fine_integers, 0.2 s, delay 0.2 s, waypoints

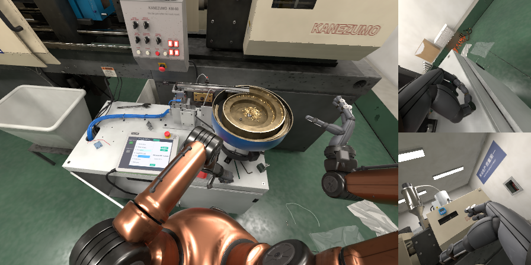R 439 -319 555, 81 57 14, 48 -78 39, 81, tips 13 -10 103, 18 89 104, 3 90 105, -11 90 102. L 396 -102 8, 0 -1 -100, -7 100 -1, 0, tips 15 -29 90, 16 -46 91, 5 -37 54, -8 -35 49. Camera 55 8 891, 60 7 -79, 11 -99 0
43909,-31862,55512,-17193,-9598,-22478,8060,1251,-1033,10330,1776,8897,10428,329,8961,10529,-1056,8988,10219,39620,-10202,750,-1082,31373,-191,0,1501,-2949,9008,1562,-4598,9131,500,-3750,5442,-847,-3498,4908

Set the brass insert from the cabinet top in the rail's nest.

43867,-31813,55559,-17194,-9603,-22478,8060,1251,-1032,10330,1776,8897,10428,329,8961,10529,-1056,8988,10219,39716,-7953,6748,-2340,30757,-3037,92,1517,-3248,8877,1596,-4434,9005,498,-3752,5435,-845,-3501,4899
